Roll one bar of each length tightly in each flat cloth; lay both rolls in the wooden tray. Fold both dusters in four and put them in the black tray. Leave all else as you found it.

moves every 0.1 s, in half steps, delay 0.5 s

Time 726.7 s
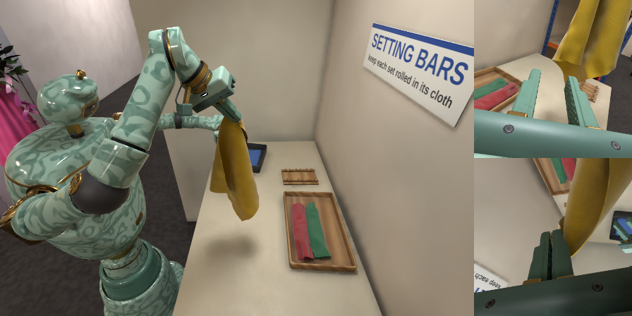C535 R496562386554580525417547530002e433567330 L494619439537503407407496463030e415628532

R494504502515520521500
R494502504515518521500
R494500504517518521500
R496500502519516521500
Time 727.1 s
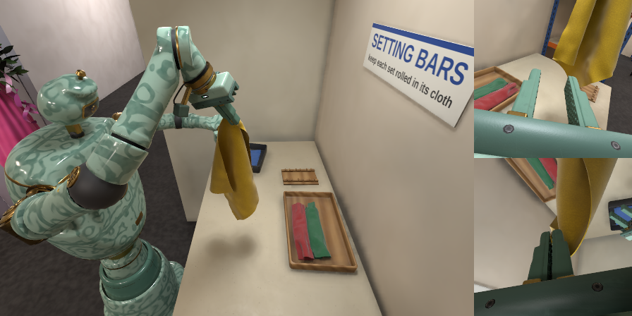C535 R495564386545585526417530547002e432565331 L494619439537503407407496463030e415628532

R496500502522514523500
R496498504522514523500
R496498504520514523500
R496496504520514523500
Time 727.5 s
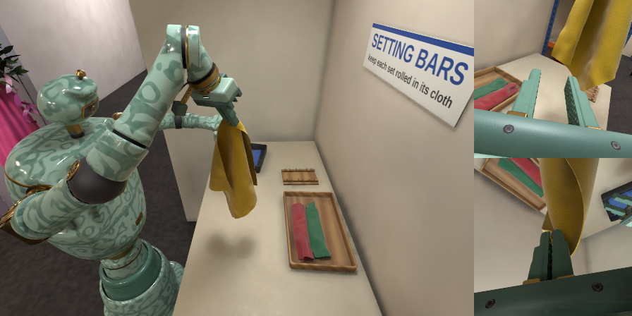C535 R494565387536588531422511561002e432563333 L494619439537503407407496463030e415628532

R496496504522514523500
R498496504522514523500e511508513
R498496504522512523500
R498496506522512523500e513512513
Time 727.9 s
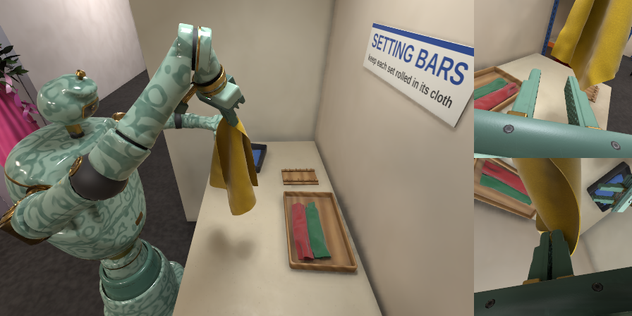C535 R493565387524588541430486570002e432563336 L494619439537503407407496463030e415628532

R498494504520514523500
R498494504520514525500
R498492504520514523500e509512509
R498492504520514523500e510516505
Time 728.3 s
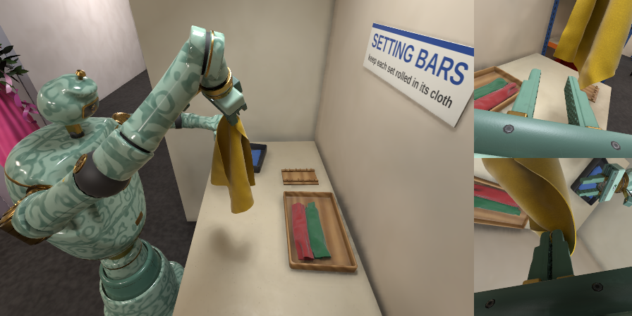C535 R493565388516585551440467573002e433564337 L494619439537503407407496463030e415628532

R500494504522514523500e512516497
R500492506522512523500
R500492504522512523500
R500492504522514523500e513526487
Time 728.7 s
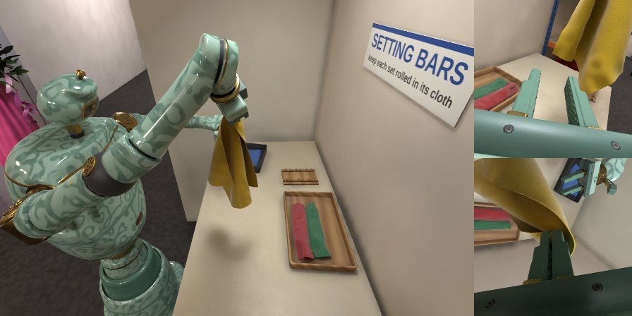C535 R493564389507579562455447572002e434566340 L494619439537503407407496463030e415628532

R500492504522514523500e515534487
R500492502520514523500e515530489
R500492504519512521500e513530487
R500494502513508513500 L498498500
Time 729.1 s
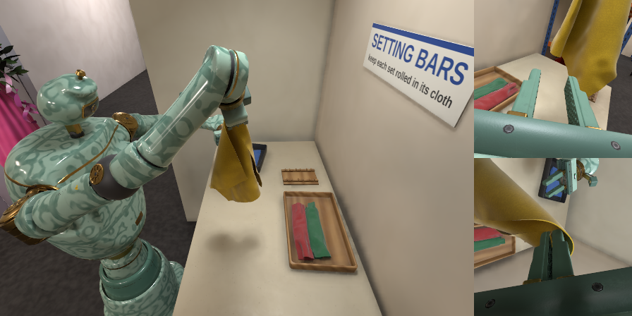C535 R493562390501569572472431567002e436569340 L494619439537503407407496463030e415628532

hold
R498498500
hold
hold
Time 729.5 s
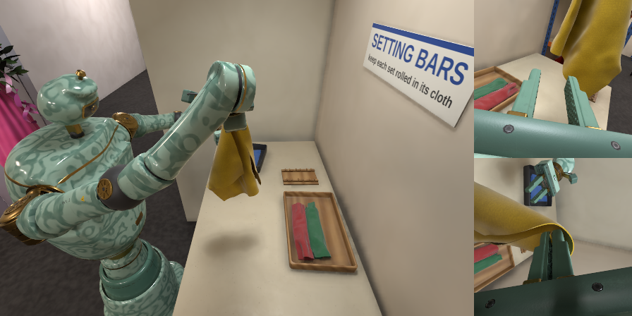C535 R494561391498558581491419558002e439574338 L494619439537503407407496463030e415628532

hold
hold
hold
hold
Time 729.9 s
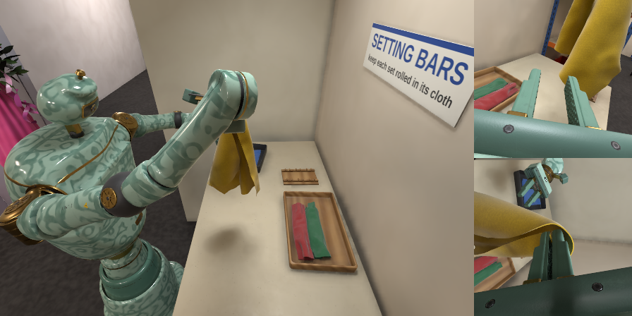C535 R494560391498553585498415553002e440577336 L494619439537503407407496463030e415628532

hold
hold
hold
hold
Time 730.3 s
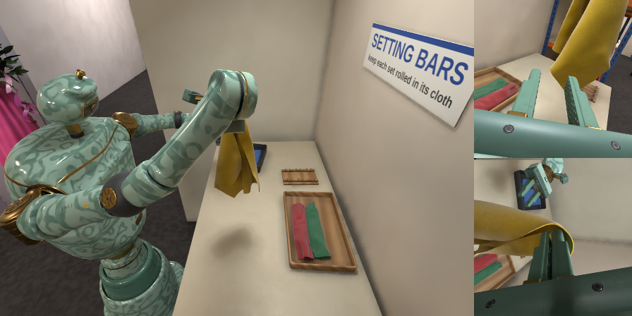C535 R494560391498553585498415553002e440577336 L494619439537503407407496463030e415628532

hold
hold
hold
hold
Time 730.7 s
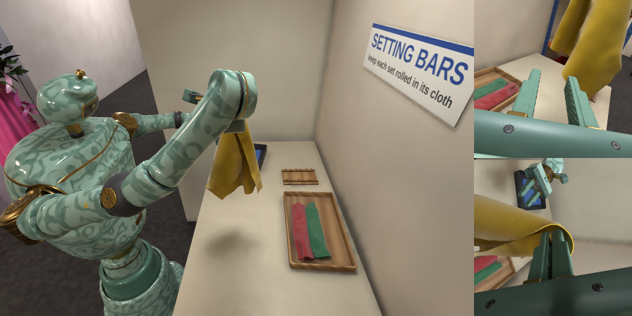C535 R494560391498553585498415553002e440577336 L494619439537503407407496463030e415628532

hold
hold
hold
hold
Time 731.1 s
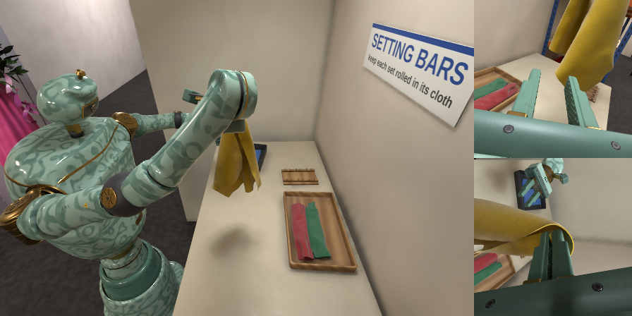C535 R494560391498553585498415553002e440577336 L494619439537503407407496463030e415628532

hold
hold
hold
hold
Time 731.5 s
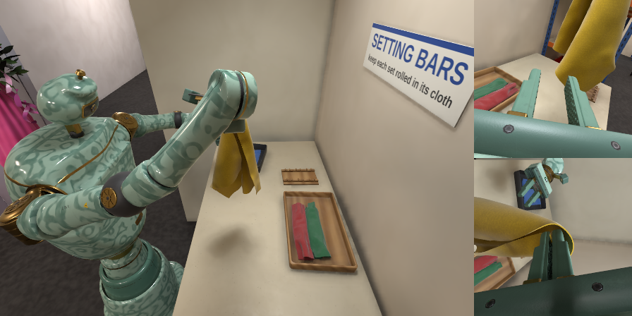C535 R494560391498553585498415553002e440577336 L494619439537503407407496463030e415628532

hold
hold
hold
hold
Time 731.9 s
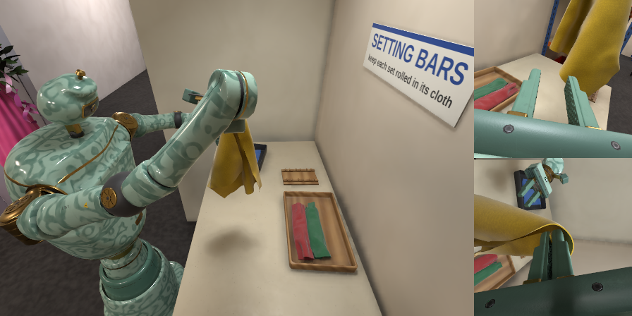C535 R494560391498553585498415553002e440577336 L494619439537503407407496463030e415628532

hold
hold
hold
hold
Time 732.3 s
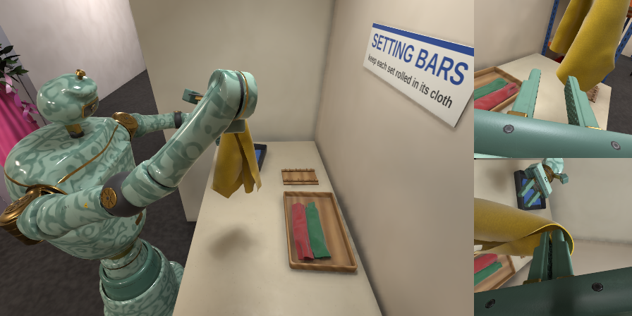C535 R494560391498553585498415553002e440577336 L494619439537503407407496463030e415628532

hold
hold
hold
hold
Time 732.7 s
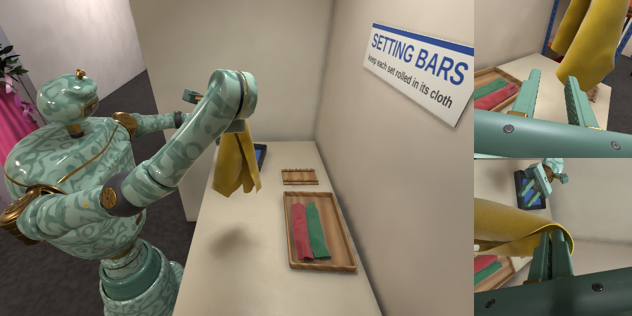C535 R494560391498553585498415553002e440577336 L494619439537503407407496463030e415628532

hold
hold
hold
hold
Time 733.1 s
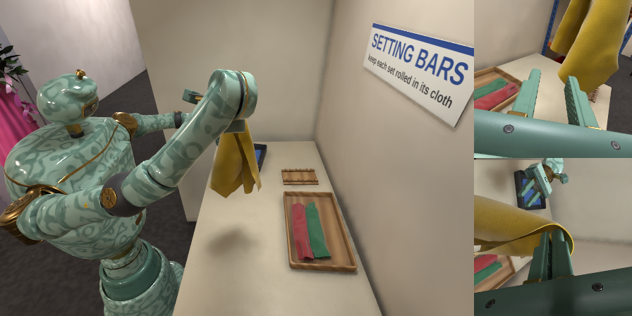C535 R494560391498553585498415553002e440577336 L494619439537503407407496463030e415628532

hold
hold
hold
hold
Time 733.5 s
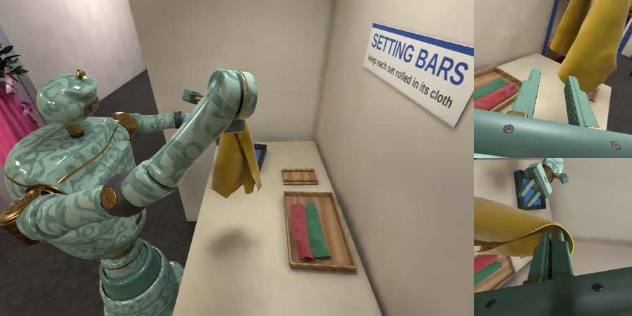C535 R494560391498553585498415553002e440577336 L494619439537503407407496463030e415628532

hold
hold
hold
hold
